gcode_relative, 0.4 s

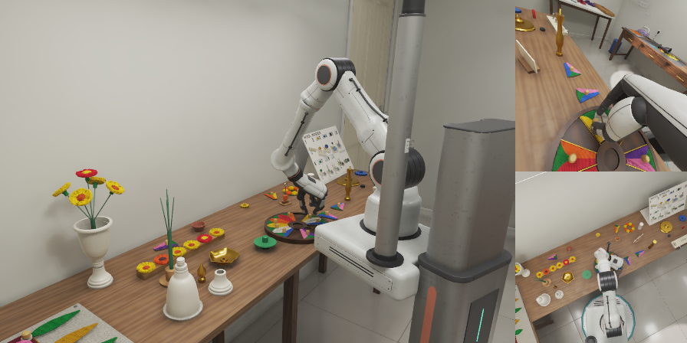R 564 -114 55, 19 -11 -98, -49 -87 0, 9, tips 21 42 177, 22 84 178, 10 63 94, -14 59 84, -31 57 76. Base. Camera -628 860 681, 82 -49 -29, -51 -86 1

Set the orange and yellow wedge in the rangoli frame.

G91 G1 X11.7 Y-0.6 Z36.0 A-0.1 B-0.5 C2.0 S27.9
M100 (thumb) -0.2 -5.0 0.1
M100 (index) 0.4 8.3 0.7
M100 (middle) -0.2 -1.0 6.6
M100 (ring) 0.1 0.6 4.1
M100 (little) -0.3 0.1 1.7
